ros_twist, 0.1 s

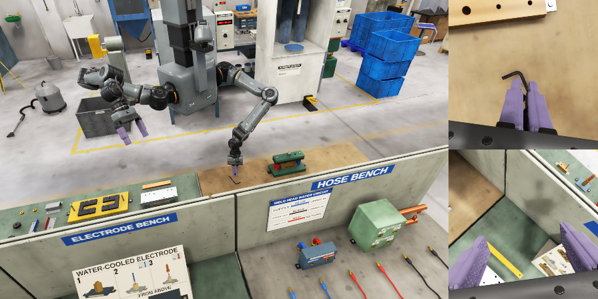R 301 -520 1444, 59 -1 -81, 34 -90 26, 94. L 372 -2 923, 21 -23 -95, -74 -67 0, 9. Base. Camera 1206 -856 2072, -58 53 -62, 69 72 -3

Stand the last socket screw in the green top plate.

right_twist: {linear: {x: 0.000, y: 0.000, z: 0.000}, angular: {x: 0.00, y: 0.00, z: 0.00}}
right_gripper: {position: 0.094}
left_twist: {linear: {x: 0.064, y: 0.210, z: 0.080}, angular: {x: -0.58, y: -0.51, z: 0.19}}
left_gripper: {position: 0.000}
cmd_vel: {linear: {x: 0.000, y: 0.000}, angular: {z: 0.00}}
